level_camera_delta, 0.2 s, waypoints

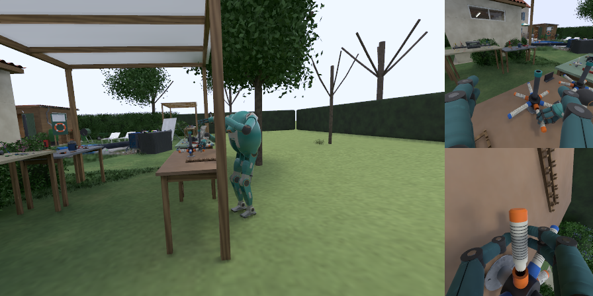R -267 335 2467, -30 69 -66, -27 -72 -64, 19, tips 0 -18 145, 12 19 145, -12 18 146. L -209 9 2301, -86 20 47, 49 5 87, 126, tips 0 75 145, 12 -74 147, -12 -74 147. Base. Camera 1172, -1 13 99, 100 4 0

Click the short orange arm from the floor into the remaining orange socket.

R494500503500500500485t500532483i500472486m500471486 L500500500 B500500500
